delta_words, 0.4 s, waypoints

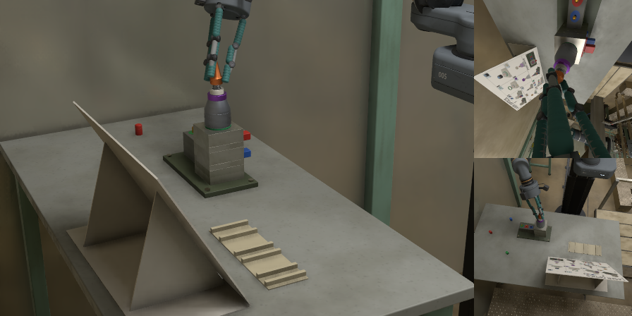R -56 468 1636, -19 85 -50, 30 53 79, 32. Camera 719, -1 38 93, 100 2 0

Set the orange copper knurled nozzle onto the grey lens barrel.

R down 7 tipaway 0 close 32
